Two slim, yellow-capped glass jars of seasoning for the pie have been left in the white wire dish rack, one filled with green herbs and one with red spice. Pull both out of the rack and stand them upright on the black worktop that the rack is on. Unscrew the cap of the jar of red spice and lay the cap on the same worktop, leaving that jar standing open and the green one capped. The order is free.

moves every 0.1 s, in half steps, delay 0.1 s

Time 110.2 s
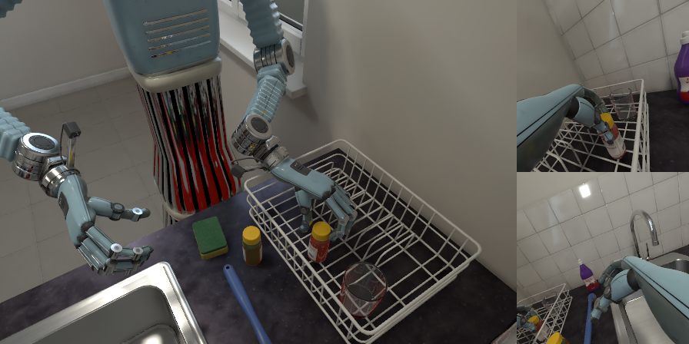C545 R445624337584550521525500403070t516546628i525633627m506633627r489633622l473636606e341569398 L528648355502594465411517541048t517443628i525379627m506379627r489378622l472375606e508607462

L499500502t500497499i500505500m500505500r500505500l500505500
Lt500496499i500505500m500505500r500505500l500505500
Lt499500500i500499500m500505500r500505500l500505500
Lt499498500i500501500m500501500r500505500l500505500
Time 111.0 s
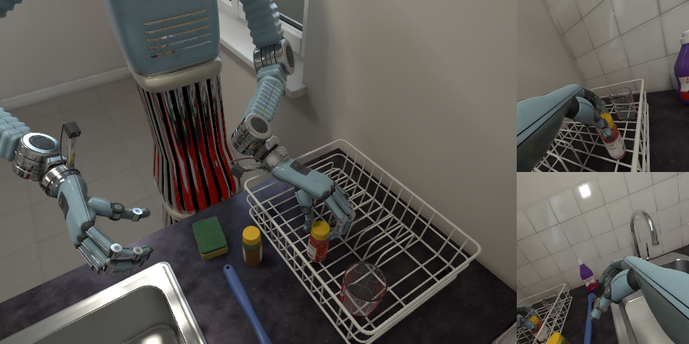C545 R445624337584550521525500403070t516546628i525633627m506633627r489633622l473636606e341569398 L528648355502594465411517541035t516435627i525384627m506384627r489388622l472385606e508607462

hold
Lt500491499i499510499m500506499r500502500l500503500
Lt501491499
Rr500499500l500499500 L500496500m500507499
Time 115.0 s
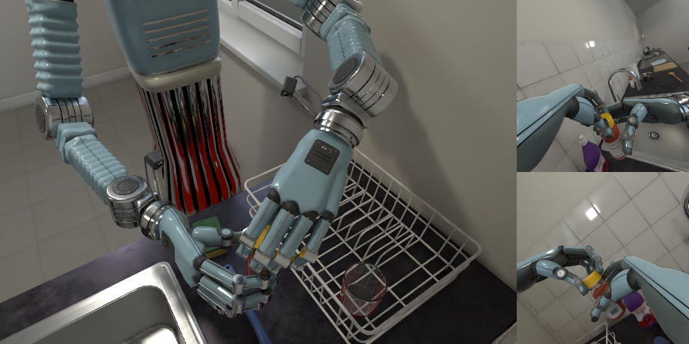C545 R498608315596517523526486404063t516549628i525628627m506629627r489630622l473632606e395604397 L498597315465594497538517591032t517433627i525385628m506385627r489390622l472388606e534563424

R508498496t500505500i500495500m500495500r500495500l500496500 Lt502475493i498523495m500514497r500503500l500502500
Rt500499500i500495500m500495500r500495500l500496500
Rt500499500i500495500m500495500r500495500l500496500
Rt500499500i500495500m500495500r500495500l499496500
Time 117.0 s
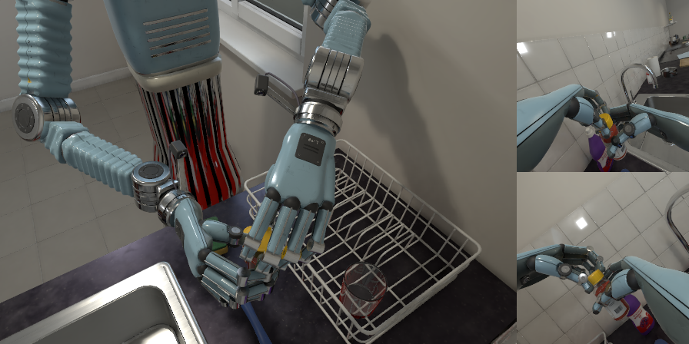C545 R500608314599517503505486401034t516561628i524612628m506612628r489612623l472609606e391600390 L498597315468594489514516598030t512431626i527386628m507382628r489393622l472390606e539562428

R504500505500542500500 L499502502499448502500t510476494m499518495r500504499
R504498505500546500500 L500500500497442500500
R504498505500550500500e574524538 L498498499498438499500
R505498506501550498500 L498498496498436499500t512476494i495520494r500504499
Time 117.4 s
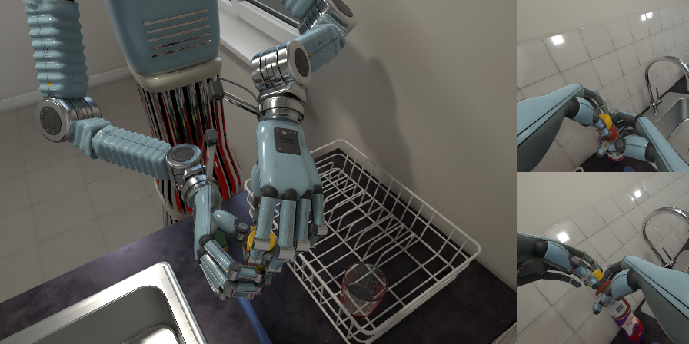C545 R500608314593517468470485406035t516561628i524612629m506612628r489612623l472610606e403605397 L497597314475594476471517594030t517431627i527387628m506384628r489396622l472390606e530575429

R505500506501548498500e586504519 L496498495498438499500r500498501
R507500508501546498500e582490506 L498498496500442500500
R507500508500544500500e587486510 L497498498500446500500t501475493m501514496r500497501
R507498508500540500500e588484513 L497498498498450499500r500500499
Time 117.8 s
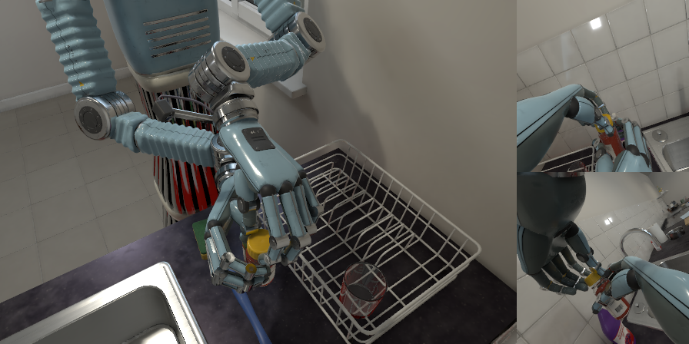C545 R500608313579518441443486419034t517561628i524612629m506612628r489612623l472609606e416605399 L497597313486594468437517576030t521432627i525387628m505385627r489394622l472390606e518579423

R507498508500536497500e582478506 L496498495498454499500e435478457
R507500508500532497500e574470495 L496498495500458500500i498521494r500502499e447466458
R505498506498526499500e558470489 L498496496500468500500e459464465
R502498507498514499500 L498496496501484498500
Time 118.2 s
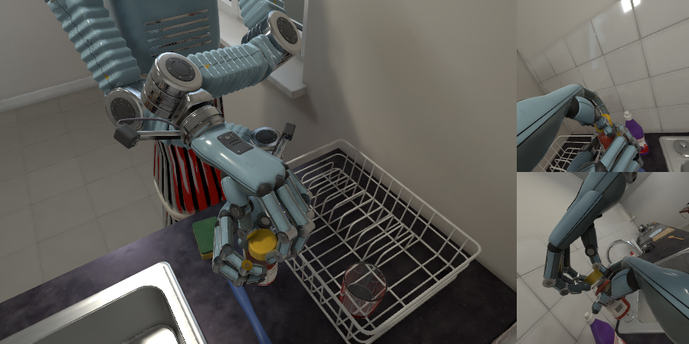C545 R501608313561518423424486437034t517561628i524612629m506612628r489612623l472609606e434599400 L497597313498594465416517551030t519432627i525387628m506384627r489395621l472390606e504575415

hold
L498498499499500502500t501475494r500500501
L500498497499500502500
hold
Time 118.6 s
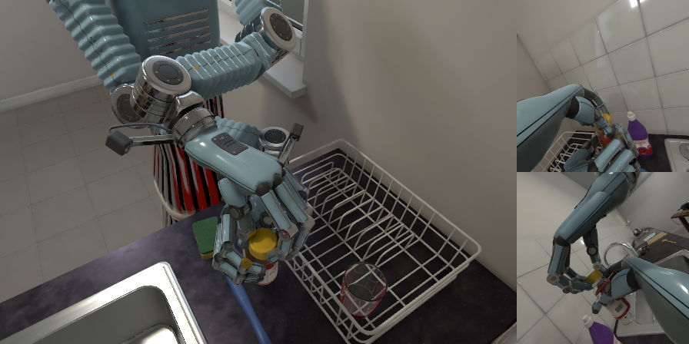C545 R501608313558518420421486440035t517561628i524612629m506612628r489612623l472609606e438597399 L497597313500594465413517547030t519431627i525387628m506384627r489395622l472390606e502572412

hold
L500498497500504500500t501484496i498514497m500510498e508494499
R499500504498498499500 L500496497500508500500t500496499i500503499m500503500e520492500
R498500503500484500500t499520497i499480494l500498500 L504498498503522500500t500501499i500498500m500499500r500498500l500498500e546494509
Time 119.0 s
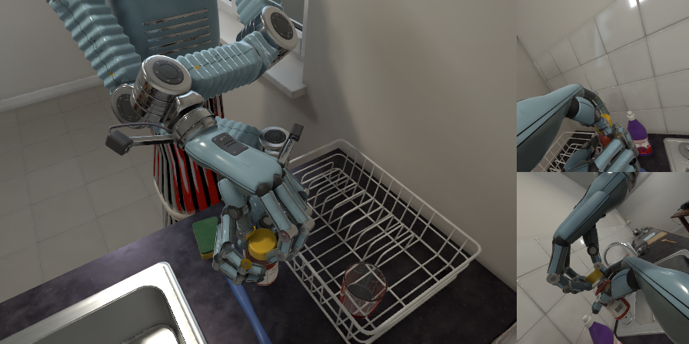C545 R501608313558517420421486440034t517561628i524612629m506612628r489612623l472609606e438597399 L497597313500594465414517548030t519432627i525387628m505384627r489395622l472390606e502572412

R496500502500466500500 L504500498506538499500t500503500i500496500m500496500r500496500l500496500
R492498501498454499500 L506500499510554497500t500507500i500494500m500493500r500490500l500491500
R490498500497448498500 L506500502511564496500t499514501i500489499m501486500r500479499l501486499
R491498498497442498500e378508467 L510498503509570494500t497515500i500492499m501492500r500483500
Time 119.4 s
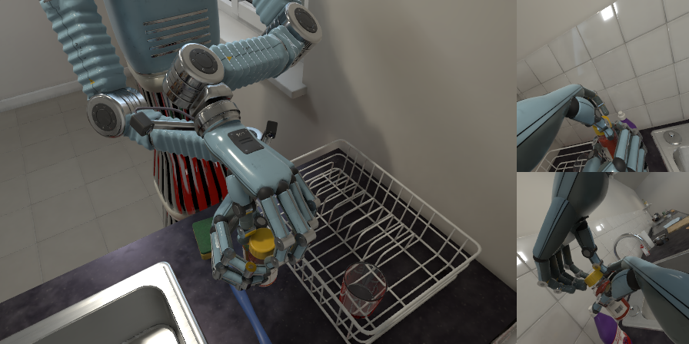C545 R501608313577518438440487421033t516562629i525611628m506611628r489612623l472609606e424602398 L497597312491596472434516573043t519439627i525381628m505378627r489387622l472383606e514572416

R494498495497438500500 L510500503510574493500t496512500m501499500l500492500
R494498495497436500500 L506500502509576492500r500498500l500496501
R494496495498438499500 L503498502506574492500t499500500
R495496496500440500500 L504496501506572492500t500496500l500499500
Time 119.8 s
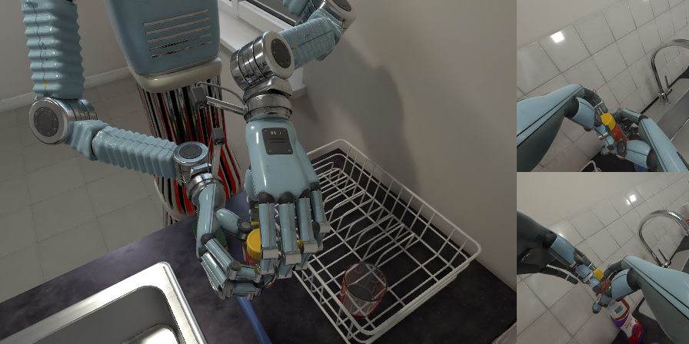C545 R500608314596517478480486403032t516562629i525611628m506611628r489612623l472608606e399601390 L499597313486598486483512598062t515453628i525375627m507374627r489374622l473372606e532567424

R496496495500444500500 L506494502504566491500t501495500
R496498495500454500500e469474477 L507494500500554493500
R497502498500464503500 L506496499499542494500
R498504499500474503500 L503494500500530497500
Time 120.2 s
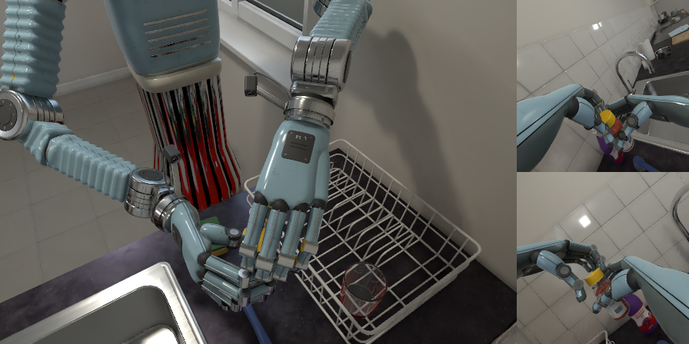C545 R500607314598516514517485403032t516562629i525611628m506611628r489612623l472608606e387594383 L500597314488599495529509595057t516448628i525375627m507375627r489374622l472371606e539555424

R497504498502486501500 L500496500500516500500
L500498500
hold
hold
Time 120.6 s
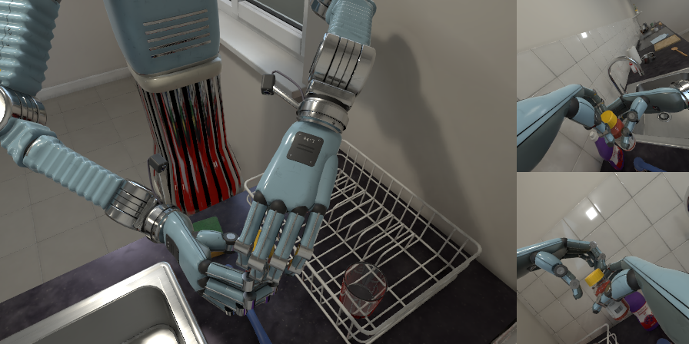C545 R499608314596517523526486404032t516562629i525611628m506611628r489612623l472608606e385587376 L500596314488599496539508592057t516448628i525375627m507375627r489374622l472371606e537554422

hold
Rt499517496i498483495 Lt500495500i500505500m500505500r500505500l500505500
Rt499513497i499486496m500490497r500494499
Rt499510498i499487497m500491497r500495499 Lt500495500i500505500m500505500r500505500l500505500
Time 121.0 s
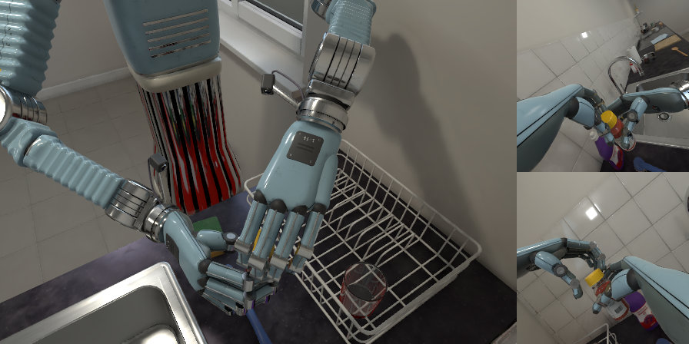C545 R499608314596517523526486404034t516561629i525611628m506611628r489612623l472608606e385587376 L500597314488599496539508592052t516445628i525377627m507377627r489376622l472374606e537554422

Rt499510498i499489497m500492497 Lt500496500i500499500m500505500r500505500l500505500
R500498500t499509499 Lt500496499i500499500m500505500r500505500l500505500
Rt499509499m500493498 Lm500505500r500505500l500505500
Rt500509499i499490497m500494498r500496499l500500501 Lt500496499m500505500r500505500l500505500
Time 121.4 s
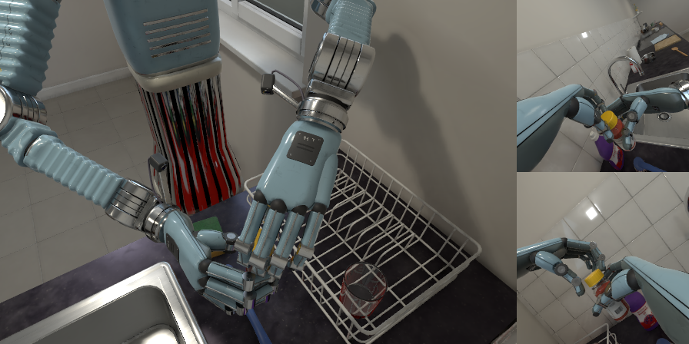C545 R500608314596517523526486404037t515557628i525610628m507611628r489612623l472608606e385587376 L500596314488599496538508592043t516440627i525378627m506384627r489383622l472381606e537554422

Ri499491498 Lt500495499m500505500r500505500l500505500
Rt500509499 Lt500495500m500501500r500505500l500505500
Ri500492498 Lt500495501m500499500r500505500l500505500
Lt500499500i500501500m500501500r500500501l500499500
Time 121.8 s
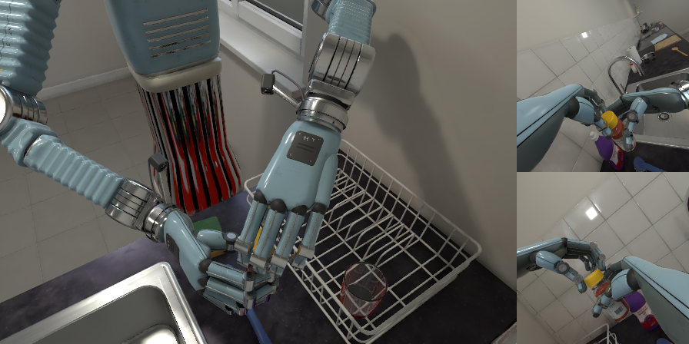C545 R500608314596517523526486404038t515556628i524610628m507611628r489611623l472608607e385587376 L500596314488599496538508592035t517434627i525378627m506386628r489389622l472387606e537554422

Rt500509499 Lt500497499i500503500m500504499r500498500
R500498503500502500500i499492498 L500500503500498500500i500504500
R502498504500510500500m500495498 L500500503500486500500t500494499i500505500m500505499r500501500l500501500
R499498504498520499500t501510500e522566571 L500500503500474500500t500494499i499505500
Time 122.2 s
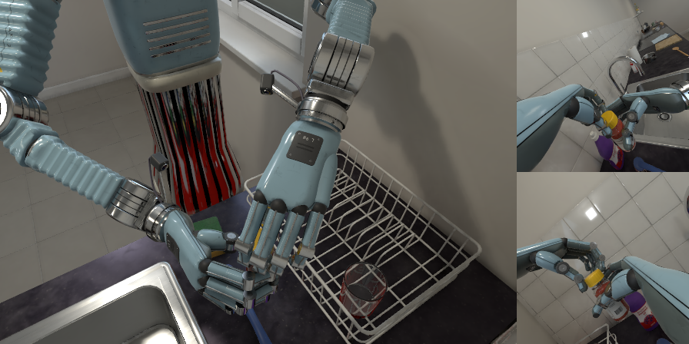C545 R500608314596517520523486404039t515555628i525610628m507611628r489611623l472608607e386591380 L500597313489599495534508594032t516432626i525380628m507388627r489388622l472386606e538554423

R498496506498530499500e523550557 L498498503500466500500t501493499i499506500m500505500
R501496508500538500500 L496500505501456498500t501492498i499506499m500505499
R502500507500544500500 L496502502501446498500t501491498i499507499
R505502506499548502500 L496502499498440499500t501490498i499508499m500505499
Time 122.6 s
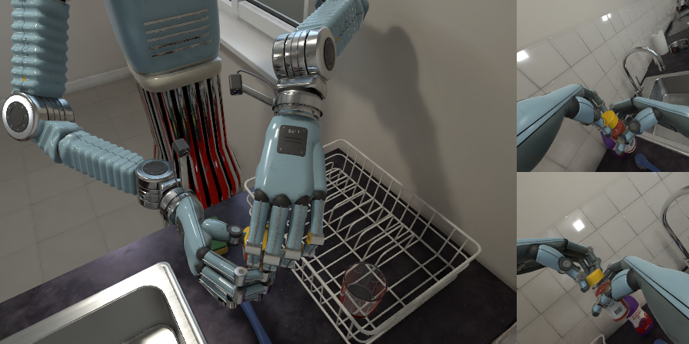C545 R500608314599517498500486401037t516557629i525611628m507611628r489611623l472608607e389597387 L500596314491599493508508599030t516431626i525381627m507389627r489390623l472387606e539554424

R506500509499550502500 L497500500498436499500
R508498513500552500500 L497498500500434500500
R509498512500552500500e593518536 L497496498500434500500
R509498512498552499500e598504526 L497496498501436498500
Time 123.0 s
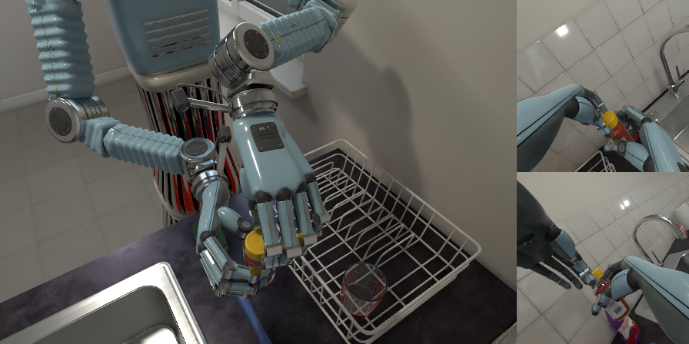C545 R500608313590518461463487408037t517559629i525612628m507611628r489611623l472608607e403604395 L499596314495599489460508591029t515431626i525381628m507389627r489390623l472387606e530561419

R509498512497550500500e602494521 L495496496501438498500
R509498512497548500500 L495496496500442497500
R509496512496544499500t497506499l500499499 L497496498500446497500
R509496512497538500500e584468495 L498496496501452498500
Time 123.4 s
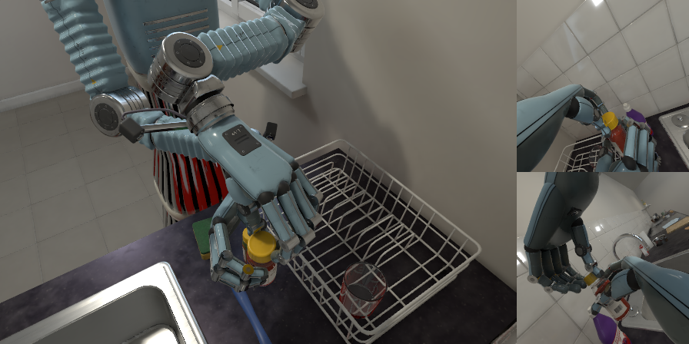C545 R500609312567518428430487430037t518559629i525612628m507611628r489611622l472608607e430601400 L499596314501599488421509561029t515431626i524382628m507389628r489390623l472387606e509560408

R506496509497528500500e560468487 L496494495500466500500e440464470
R501496508496514499500 L495488496498484499500t504489499
L498484499
L498488499500500500500e499486494
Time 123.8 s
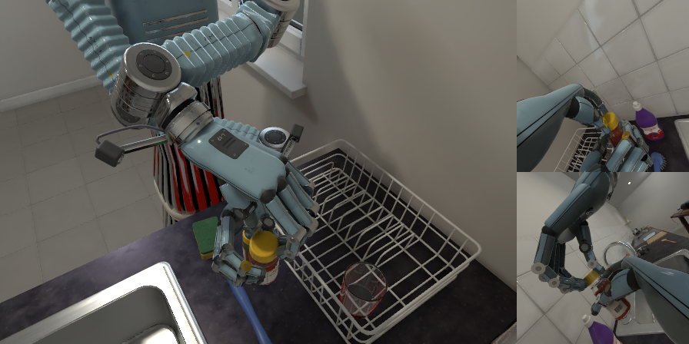C545 R501608312558518420421487440037t518558629i525612628m507611627r489611622l472608606e438597398 L499595314504599488412509547029t515431626i524382628m507389628r489390623l472387606e501556404

L498490496
hold
R500500507
L498492499500498500500
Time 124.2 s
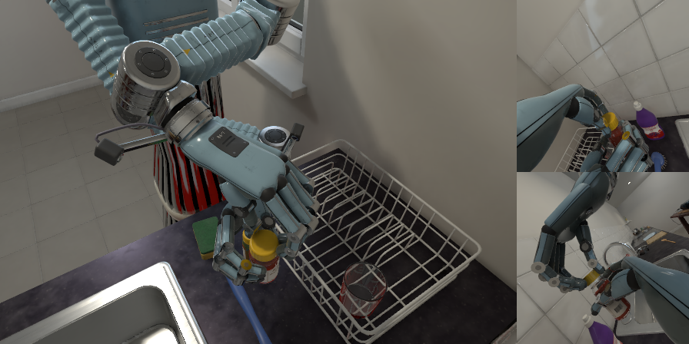C545 R501608312558518420421487440037t518558629i525612628m507611627r489611622l472608606e438597398 L499595314503599489412508547029t515431627i524382628m507389628r489390623l472387606e502554404

L498494506500494500500
L498492506498488499500e486482492
R498502506t496507499l500501500 L497488500500484500500e473474490
L498488499500486500500e471476489
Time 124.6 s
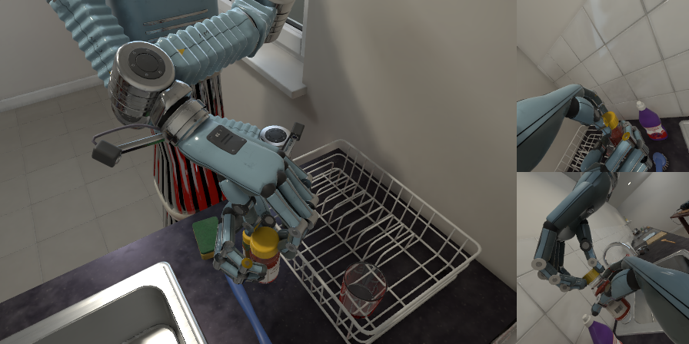C545 R501608313558518420421487440038t516557628i525612628m507611627r489611622l472608606e438597399 L499594315505599488408509539029t516430627i524382628m507389628r489390623l472387606e498552402

L497494500
hold
hold
L500500503502500501500
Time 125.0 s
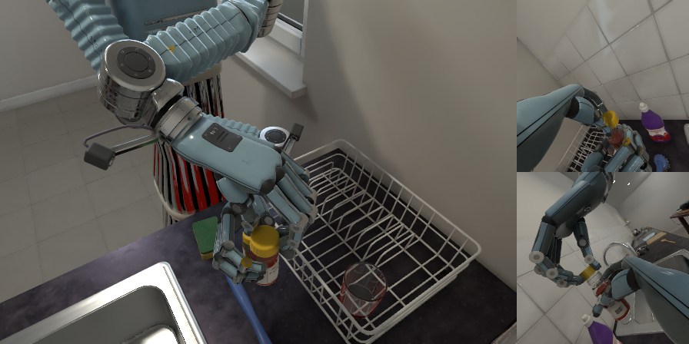C545 R501608313558518420421486440038t514557628i525611628m507611627r489612623l472609606e438597399 L499593315505599488407509537028t517429627i524381627m507389627r489390623l472387606e497550402

L499496502
L500488500
L498478503500504500500e515482496
L490468510500512500500e536478499
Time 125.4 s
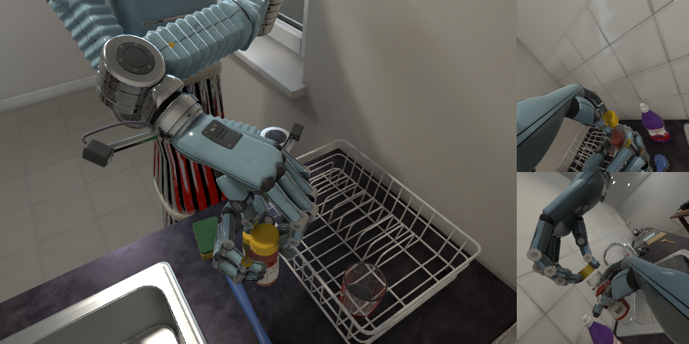C545 R501608313558517420421486440038t514557628i525611628m507611627r489612623l472609606e438597399 L499591315505599489407509537028t517429627i524381627m507389627r489390623l472387606e497549402

R496500505 L480470517500524500500
R489504512500498500500 L467488528500536500500
R474512521500494500500t501508499r500497500l500499500 L458504533502546501500
R456518532498490499500 L454510535502550501500
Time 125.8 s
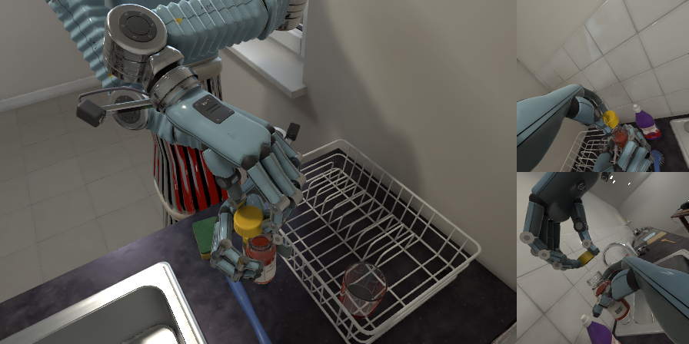C545 R499609315559517421422486439038t514556628i525611628m507611627r489612623l472609606e436598399 L493587319503599487418509556028t517429627i524381627m507389627r489390623l472387606e508548404

R442524544498486499500 L454510535502550501500
R439528549498486499500e403536527 L454508535502550501500
R437530551496486499500 L454508535502550501500
R437532548496486499500 L457510535502548501500
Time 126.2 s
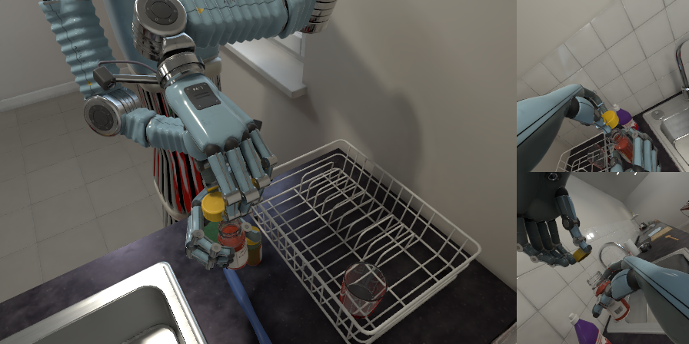C545 R487615325567516427428486432039t515556628i525611628m507611627r489612623l472609606e418607405 L483589327498599487444509583028t517429627i524381627m507389627r489390623l472387606e521552410

R437532548498484499500 L457510535502548501500
R436530549498484499500 L455512534500550500500
R436530549496486499500e411498523 L455520534500550500500
R437530551496486499500e416492520 L455536534502550501500
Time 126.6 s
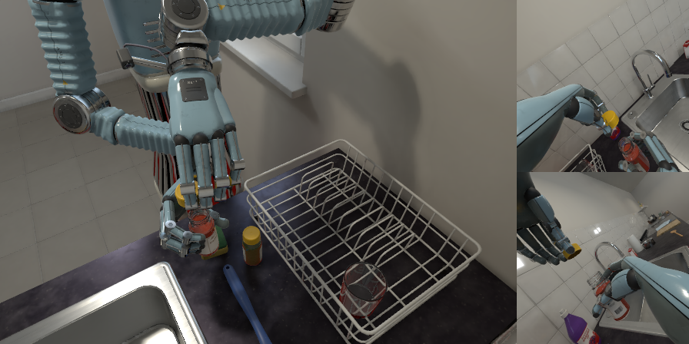C545 R471623338576515436438485423039t515556628i525611628m507611627r489612623l472609606e392610414 L472592335494599490483509598028t517429627i524381627m507389627r489390623l472387606e533555419

R437530548498486499500e419486522 L461554529500544503500
R437532548498486499500e423482520 L472574521500532503500
R437532548497486500500 L482586514502520501500
R437530548498486499500 L492594507
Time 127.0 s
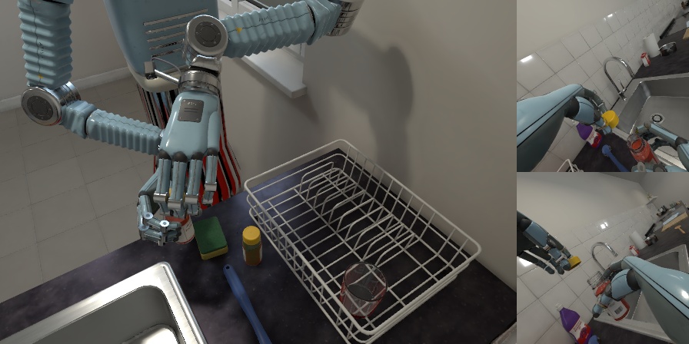C545 R458630349582514445447484417039t515556628i525611628m507611627r489612623l472609606e374606419 L465607340491599493508508599028t517429627i524381627m507389627r489390623l472387606e536562424

R437530548498486499500 L499596502499502502500
R439530549498486499500t501509500 L500596500e479556522
R440534547498486499500 L502596501e477550518
R443544543497486500500 L499596502t500491498i500508499e473550520
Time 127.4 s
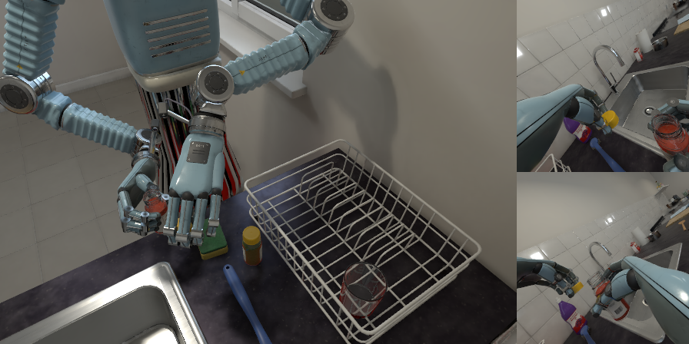C545 R446636359587513453455484412038t515556628i525611628m507611627r489612623l472609606e364601422 L465626340491599493509508599028t517429627i524381627m507389627r489390623l472387606e533571428

R454556535497488500500 L499596502e468552519
R469570525 L500596500e466550519
R485578514500498500500 L502598501e461550519
R496582505500498500500 L502596501e456548519
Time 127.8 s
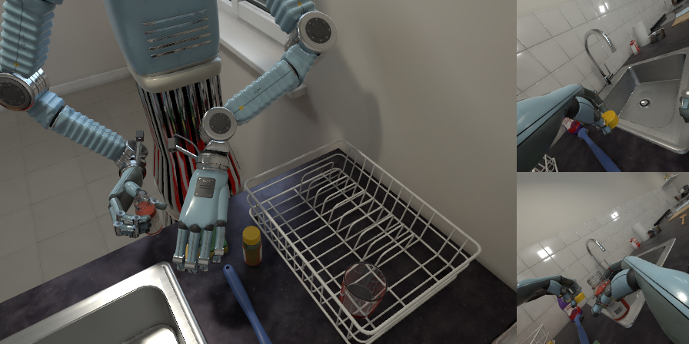C545 R437652366591511460462483409038t516556628i525611628m507611627r489611623l472608606e363602423 L465649340490599493509508599028t516429626i525381627m507389627r489390623l472387606e524584433

R500574500 L502594501e450546517
R501552498 L500594500e444544515
R500532500 L499582502e443538513
R499518502 L499558502e456526509
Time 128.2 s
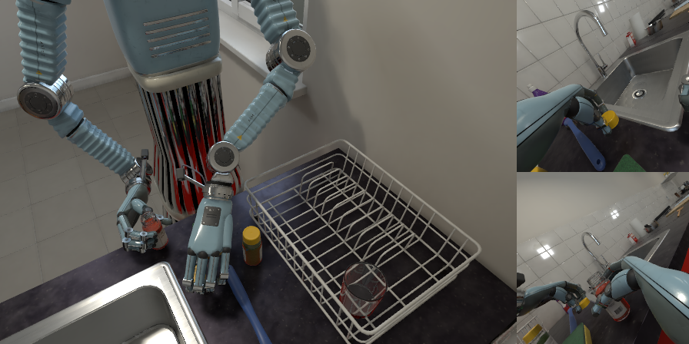C545 R437663366591511460462482409038t516556628i525611628m507611627r489611623l472608606e373606423 L465667340490599493509508599028t516429626i525381627m507389627r489390623l472387606e516591435

R500508500 L499534502
L500518503
L502508501
hold
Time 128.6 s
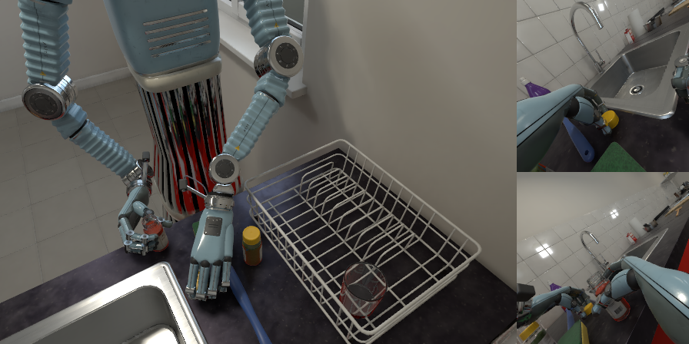C545 R437665366591512460462483409038t516556628i525611628m507611627r489611623l472608606e375607424 L465674340490599492509509599028t516429626i525381627m507389627r489390623l472387606e509595437

hold
hold
Rt501505500i500495499m500497500r500498499 Lt501495499i499505499m500503499
Rt500501500i500499500m500499500r500499500 L500498500t500499500i500501500m500501500
Rt500498500i500502500m500502500r500502500l500502500 L498496499t500502500i500498500m500498500r500498500l500498500
